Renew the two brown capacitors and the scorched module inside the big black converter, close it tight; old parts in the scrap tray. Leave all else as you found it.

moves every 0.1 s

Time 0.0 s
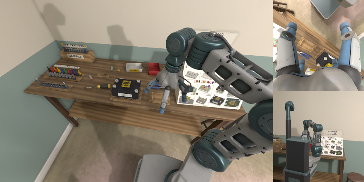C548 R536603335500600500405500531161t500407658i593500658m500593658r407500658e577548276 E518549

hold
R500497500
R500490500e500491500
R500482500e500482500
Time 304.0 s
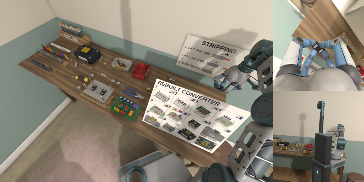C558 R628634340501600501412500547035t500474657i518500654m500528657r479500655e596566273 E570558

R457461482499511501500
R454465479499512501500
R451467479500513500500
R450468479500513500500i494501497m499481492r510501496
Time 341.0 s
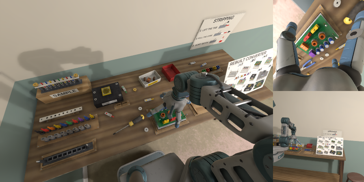C558 R545643310500600500469499595161t500406658i624500638m500593658r376500638e563546248 E570558

R448493520
R444498521
R443500521
R443500521
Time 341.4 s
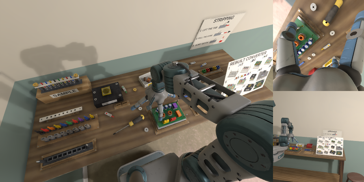C558 R522641318500600499469501595161t500406658i624500638m500593658r376500638e551547259 E570558

R443499522
R443499522
R443499522
R443500521
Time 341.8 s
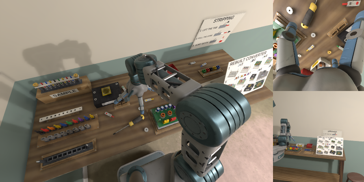C558 R499641328500600499469501595161t500406658i624500638m500593658r376500638e535552270 E570558

R443500521
R443499522
R443499522
R443500521
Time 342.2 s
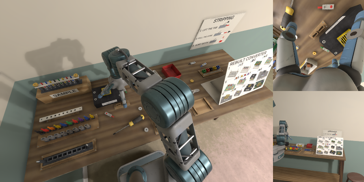C558 R475640337500600499469501595161t500406658i624500638m500593658r376500638e517561280 E570558

R445500520
R450499519
R460499515
R473500510
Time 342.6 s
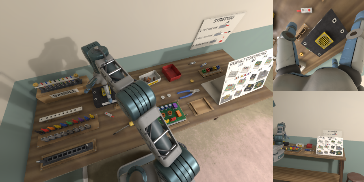C558 R454640344500600499469501595161t500406658i624500638m500593658r376500638e499575288 E570558

R485500506
hold
hold
hold
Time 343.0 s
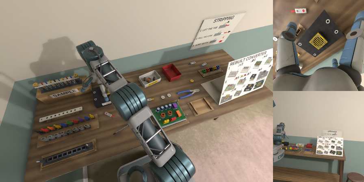C558 R450640346500600500469500595161t500406658i624500638m500593658r376500638e495579289 E570558

hold
R500500500500499500500
hold
hold
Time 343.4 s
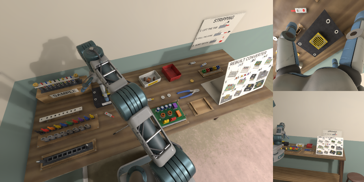C558 R450640346500600500468500595161t500406658i624500638m500593658r376500638e495579289 E570558

R500504500t500505500m500495500
R500510500
R500519500t500505500
R500526501t500504500m500497500
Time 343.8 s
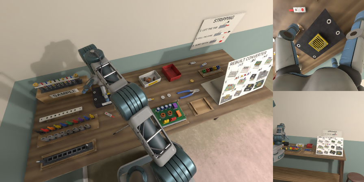C558 R450646346500600500468500595158t500412658i624500638m500588658r376500638e495579289 E570558

R500531501500499500500t500504500m500496500
R500532501t500503501m500496501
R500528500t500511502i498500502m500483503r503500502
R500521500t500504501i500500499m500495501r501500500
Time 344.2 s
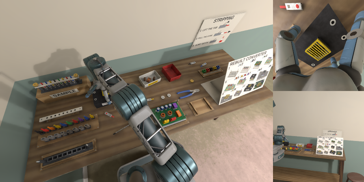C558 R450658346500600500467501594140t500420659i623500639m500578660r378500639e495582291 E570558

R501514500t500512502i498500502m500482503r503500503
R500509500t500494498i501500499m500508497r498500498
hold
R500501499m500512497
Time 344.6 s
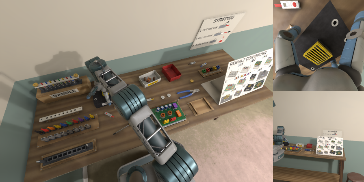C558 R450661346500600500467500594145t500417658i623500639m500581658r376500638e495584291 E570558

hold
hold
hold
Rt500505500m500496500
hold
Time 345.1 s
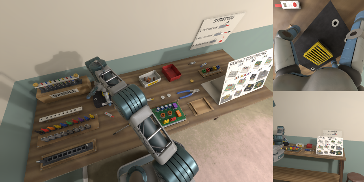C558 R450661346500600500467500594149t500417657i624500638m500584658r376500638e495583291 E570558

Rt500505500m500496500
Rt500505500m500496500
Rt500505500m500496500
Rt500505500m500496500
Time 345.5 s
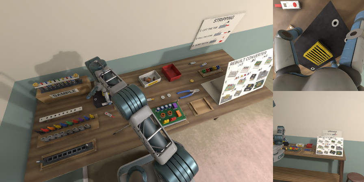C558 R450661346500600500467500594135t500425657i624500638m500578658r376500638e495583291 E570558

Rt500505500m500496500
Rt500505500m500496500
Rt500499500m500496500
Rt500498500m500496500
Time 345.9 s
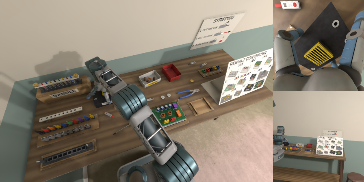C558 R450661346500600500467500594129t500427657i624500638m500575658r376500638e495583291 E570558

Rt500506501m500493501r501500501
Rt500517500i497500503m500479501r503500503
Rt500526499i494500505m500465499r507500506
Rt500526498i493500506m500461497r507500506
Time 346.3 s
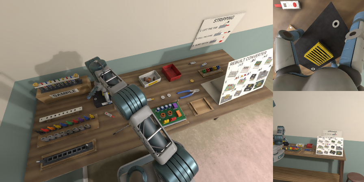C558 R450661346500600500467500594124t500430657i620500642m500573658r380500642e495583291 E570558

Rt500526498i493500505m500459496r507500506
Ri493500505r507500505
Ri493500505m500460496r507500505
Ri493500505m500460497r507500505
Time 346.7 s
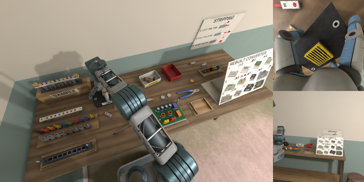C558 R450662346500600500467500594124t500431657i612500648m500573658r388500648e495583291 E570558

Ri493500505r507500505
Ri493500504r507500504
Ri493500504r504500503
hold
Ri493500504r505500503
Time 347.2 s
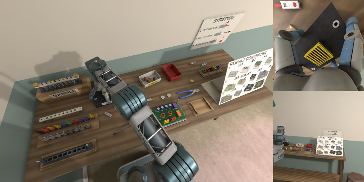C558 R450661346500600500467500594124t500431657i609500650m500573658r389500649e495583291 E570558

Rr502500502
hold
Ri493500504r504500502
Rr502500502
hold
Rr505500503
R500497500r503500502
R500493500
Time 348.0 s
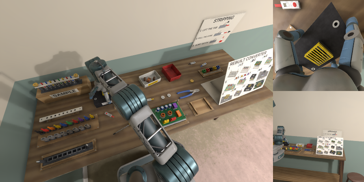C558 R450661346500600500467500594124t500431657i608500650m500573658r389500649e495583291 E570558

R500486500r505500503
R501479499
R504470498
R510464496r506500504
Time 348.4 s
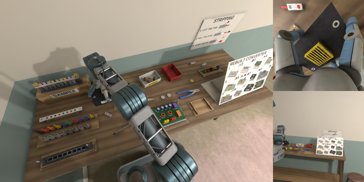C558 R451653346500600500467500594124t500431657i608500650m500573658r390500649e496580290 E570558

R519460493
R529461489
R538465486r505500503
R546473483
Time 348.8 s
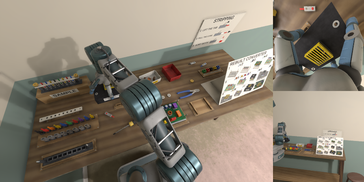C558 R460639343500600500467500594124t500431657i608500650m500573658r389500649e506568285 E570558

R552483481
R556492480
R558497479r506500504
R558498478499501500500
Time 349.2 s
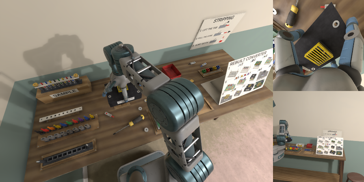C558 R484634334500600501467499594124t500431657i608500650m500573658r390500649e525556275 E570558

R558498478
R558498478r505500503
R559499479
R559499479
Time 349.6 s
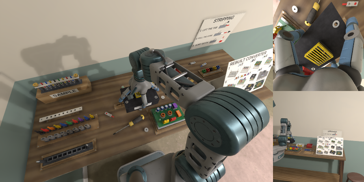C558 R508633325499600500468499595124t500431657i608500650m500573658r390500649e543549264 E570558

R558498479
R558498478r506500504
R557499479
R556499480500501499500
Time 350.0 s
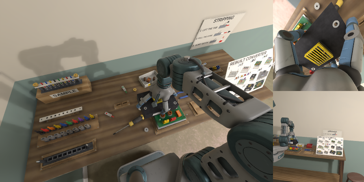C558 R532633317499600500468499595124t500431657i608500650m500573658r390500649e557546252 E570558

R550501482r505500503
R540505485
R527507490
R514507495
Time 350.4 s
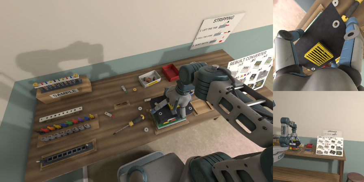C558 R549635310500600501468499595124t500431657i608500650m500573658r390500649e565545244 E570558

R505505498r506500504
hold
R500500500
Rr505500503
hold
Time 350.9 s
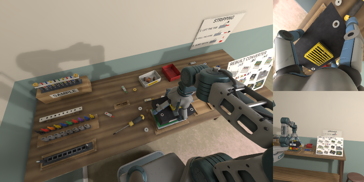C558 R551636310500600500469500595124t500431657i608500650m500573658r390500649e565545244 E570558

R500500500
R500502500
R500506499r506500504
R500512499
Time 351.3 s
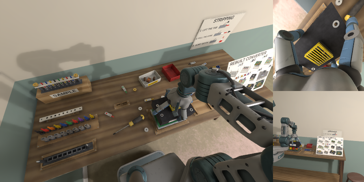C558 R551638310500600500469500595124t500431657i608500650m500573658r390500649e565545244 E570558

R500517499
R500521499r505500503
R500523499
R500521500
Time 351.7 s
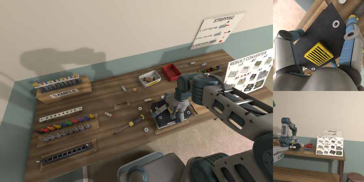C558 R551648309500600500469500595124t500431657i608500650m500573658r390500649e565546248 E570558

R500518500
R501514499r506500504
R501510499
R500508500
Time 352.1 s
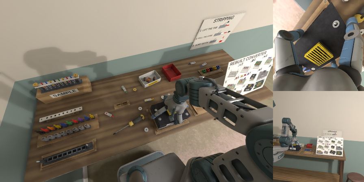C558 R551653309500600500469500595124t500431657i608500650m500573658r390500649e564546252 E570558

R500507500r505500503
R500504500500499500500
R500502500
R500503500500500500500
Rr506500504
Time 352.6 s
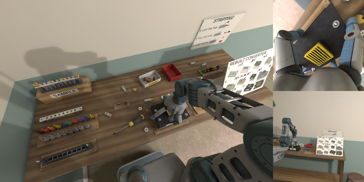C558 R551655310500600500468500595124t500431657i609500650m500573658r390500649e564547253 E570558

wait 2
Rt500517499i494500503m500469500r506500503
Rt500502502i499500500m500487502r501500500
Rt500476498i506500495m500517498r495500495
Rt500461491i512500491m500540488r491500492
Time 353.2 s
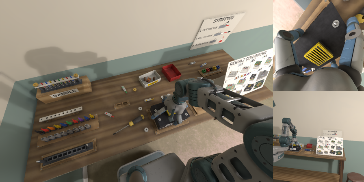C558 R551655310500600501468500595130t500426658i610500649m500574658r389500648e564547253 E570558

Rt500456484i512500491m500542485r490500491
Rt500470484m500534483
Rt500484489m500518488
Rt500494495
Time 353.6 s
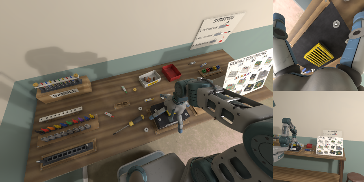C558 R551655309500600500468500595161t500381641i621500640m500618642r381500641e564547253 E570558

Ri501500499
R500496500t500513509i487500508m500488508r513500509
R500489500
R500477500500501500500t500512508r512500508
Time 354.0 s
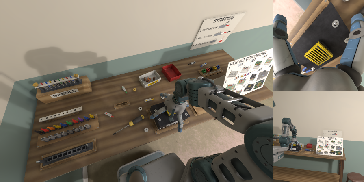C558 R551653309500600500468500595161t500389646i613500645m500614645r389500646e564546252 E570558

R500465501500502500500t500508505i491500505m500492504r508500505
R499459508500506500500t500514509i486500509m500487508r514500509
R498462518499513500500t500513508i488500508m500486509r513500508
R497472533499520500500t500513506i490500507r513500506
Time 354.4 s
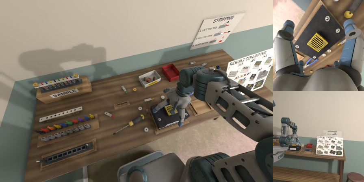C558 R551640312500600501474499597161t500400654i602500652m500603652r399500654e564546248 E570558

R496485547500527500500t500514502i489500504m500488504r514500502
R495496554500531500500t500512500i487500502m500487502r512500501
R494505555500531500500t500511500i488500501m500489501r512500500
R495516547500527500500t500511500i488500500m500488500r511500500
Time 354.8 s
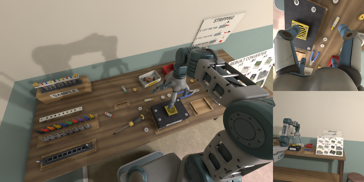C558 R549635333500600499518501598149t500418658i586500658m500586658r417500658e558549265 E570558

R497530534501522500500t500511500i489500500m500489500r511500500
R498541520501516500500t500511500i489500500m500489500r511500500
R499547509501510500500t500511500i489500500m500489500r511500500
R499542502501506500500t500511500i489500500m500489500r511500500
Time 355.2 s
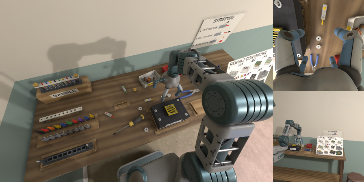C558 R548650343500600499542501591122t500432658i573500658m500573658r430500658e556555278 E570558

R500531499501503500500t500511500i489500500m500489500r511500500
R500518499501502500500t500511500i489500500m500489500r511500500
Rt500512500i489500500m500489500r511500500
Rt500512500i489500500m500489500r511500500
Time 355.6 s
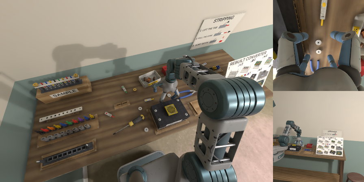C558 R548658343500600500545500589095t500446658i560500658m500560658r443500658e555558281 E570558

Rt500512500i488500500m500488500r512500500
R500500500t500513500i488500500m500488500r512500500
Rt500513500i488500500m500488500r513500500
Rt500513500i487500500m500487500r513500500
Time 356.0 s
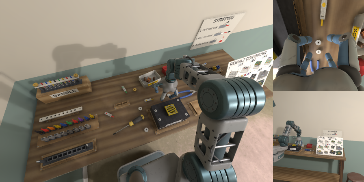C558 R548658343500600500545500589066t500462658i547500658m500547658r457500658e555558281 E570558

Rt500506499i487500499m500487499r513500499
Rt500506499i487500499m500487499r512500499
Ri488500500m500488500r506500500
Rt500503500i495500500m500495500r505500500
